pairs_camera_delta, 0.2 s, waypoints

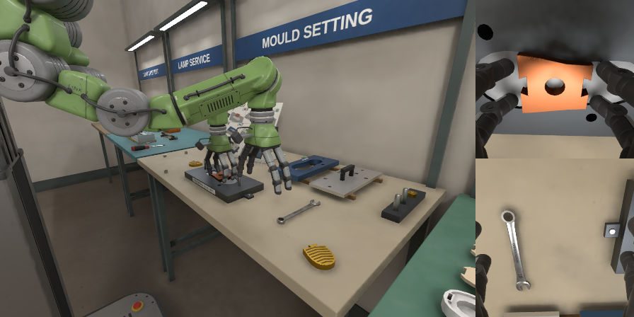R 65 53 599, 3 96 29, -60 -21 77, 126, tips 18 -74 147, 18 74 147, -18 74 147, -18 -74 147. L -61 58 825, 4 95 30, -62 -21 76, 73, tips 18 44 146, 18 -44 146, -18 -44 146, -18 44 146. Base. Camera 325, -3 -96 -29

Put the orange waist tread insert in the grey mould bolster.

R: position x=+10 y=+5 z=-19 rotation rx=+0.0 ry=+0.0 rz=-0.1 index index_x=+0 index_y=+0 index_z=+0 middle middle_x=+0 middle_y=+0 middle_z=+0 | L: position x=-1 y=-29 z=-9 rotation rx=+0.2 ry=+0.2 rz=+0.9 grip=+5 thumb thumb_x=+0 thumb_y=+0 thumb_z=+0 index index_x=+0 index_y=-5 index_z=+0 middle middle_x=+0 middle_y=+0 middle_z=+0 ring ring_x=+0 ring_y=+1 ring_z=+0 | base forward=+0 left=+0 turn_left=+0.0
